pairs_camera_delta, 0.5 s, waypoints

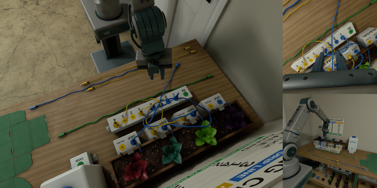R 59 -67 572, 18 46 87, 98 0 -20, 28. Camera 714, 0 -42 -91

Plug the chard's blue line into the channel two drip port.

position x=+91 y=-79 z=+132 rotation rx=+33.3 ry=+9.3 rz=+11.3
